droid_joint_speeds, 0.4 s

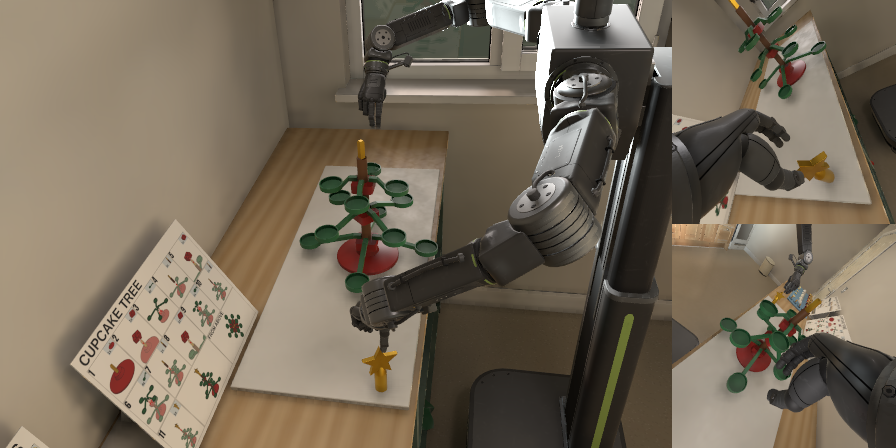R joints 86 59 -96 94 122 -59 -67, 504 -217 295, 4 3 -100, 4 100 3, 27, tips 12 19 104, 20 59 105, 5 59 105, -8 34 56, -18 32 50. L joints 78 81 -116 90 137 -39 -88, 409 410 151, 0 0 -100, -47 88 0, 42, tips 13 -12 105, 20 -67 105, 5 -66 106, -8 -34 55, -18 -32 50. Torso joints 912. Base. Camera 249 1221 991, 22 -79 -57, -97 -21 -8

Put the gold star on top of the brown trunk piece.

[0.00, 0.00, 0.00, 0.00, 0.00, 0.00, 0.00, 0.66, 0.000, 0.000, 0.000, 0.000, 0.000, 0.000, 0.000, 0.000, 0.000, 0.000, 0.000, 0.000, 0.000, 0.000, 0.000, -0.02, -0.01, 0.01, -0.02, 0.02, 0.00, -0.02, 0.47, 0.000, 0.000, 0.000, 0.000, 0.000, 0.000, 0.000, 0.000, 0.000, 0.000, 0.000, 0.000, 0.000, 0.000, 0.000, 0.000, 0.000, 0.000, 0.000]
